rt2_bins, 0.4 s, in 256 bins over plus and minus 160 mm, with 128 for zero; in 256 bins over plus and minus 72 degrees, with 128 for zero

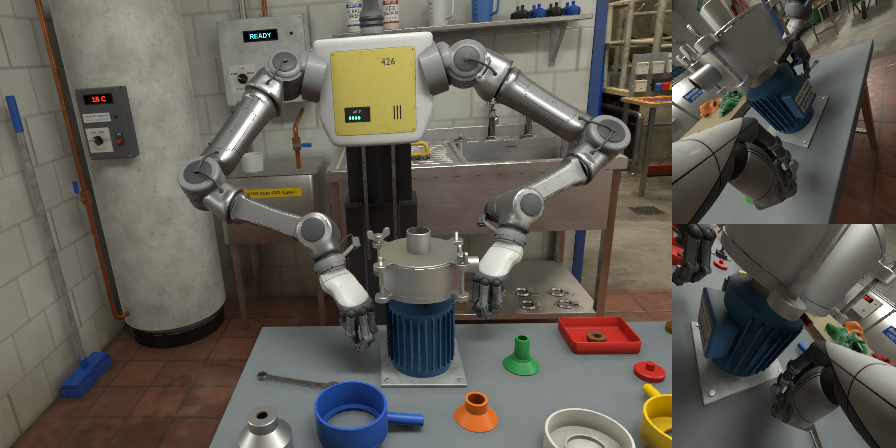R 599 -36 57, 1 0 -100, 80 60 0, 10, tips 16 37 134, 26 63 135, 7 63 135, -11 45 62. L 494 232 63, 0 0 -100, -80 60 -1, 9, tips 16 -35 134, 26 -62 135, 6 -59 135, -11 -44 63. Base. Camera 1456 42 602, -94 -12 -32, -10 99 -7

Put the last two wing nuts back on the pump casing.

0 128 128 192 128 129 128 255 128 132 126 127 127 127 128 126 127 128 128 128 129 127 205 128 128 128 255 128 128 128 128 128 128 128 128 128 128 126 127 128 128 128
